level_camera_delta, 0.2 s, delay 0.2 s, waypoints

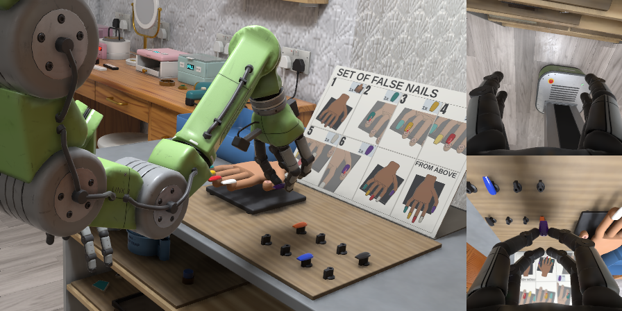R 127 365 1077, 33 91 27, -64 1 76, 11, tips 18 -14 147, 18 13 147, -18 11 145, -18 -7 145. L -268 563 1135, -1 100 -1, 72 0 -69, 126, tips 18 74 147, 18 -74 147, -18 -74 147, -18 74 147. Base. Camera 1246, 2 29 96, 100 -7 0

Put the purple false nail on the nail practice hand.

R482491607501500500489t500503499i500496499m500500500r500500500 L500500500500500500500t500500500r500500500 B500501500
